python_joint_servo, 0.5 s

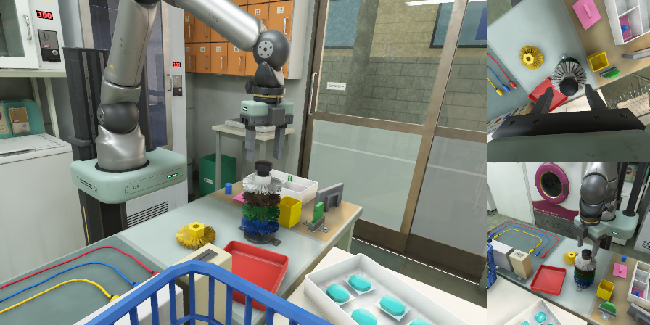R joints 4 22 15 99 -7 60 35, 540 68 212, 0 0 -100, 38 93 0, 63. Torso joints 517. Camera 891 -463 399, -58 75 -31, 78 62 4
arm.servo_j([0.066, 0.391, 0.257, 1.724, -0.114, 1.046, 0.618])
arm.gripper.move(0.063)
torso.move(0.517)

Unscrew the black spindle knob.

arm.servo_j([0.086, 0.426, 0.282, 1.759, -0.141, 0.979, 0.643])
